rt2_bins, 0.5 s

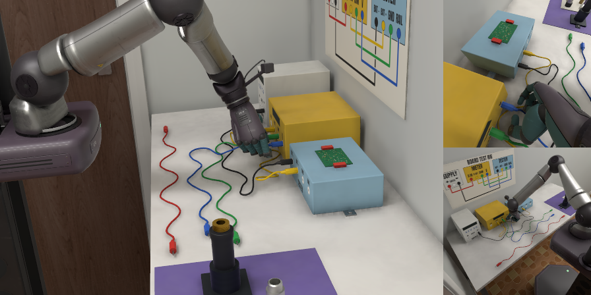R 556 134 32, 42 37 -83, -1 -91 -41, 12, tips 17 28 107, 17 67 108, 6 43 74, -9 40 66, -21 39 59. Base. Camera 343 -1234 608, 6 92 -38, 99 -10 -7

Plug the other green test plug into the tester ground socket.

0 120 118 146 128 124 114 223 128 128 128 128 128 128 128 128 128 128 128 128 128 128 128 128 128 128
